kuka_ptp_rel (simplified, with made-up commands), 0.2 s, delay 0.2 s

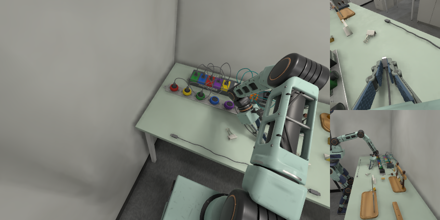R joints 7 70 14 82 -60 79 -21, 472 -178 22, -37 -73 -57, -89 45 0, 15. Torso joints 359. Base. Camera -13 163 725, 53 22 -82, 38 -92 0

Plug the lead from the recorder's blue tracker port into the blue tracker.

PTP_REL {A1 1.18, A2 -2.87, A3 0.78, A4 1.61, A5 1.17, A6 -0.38, A7 -0.76}
GRIP(0.4)
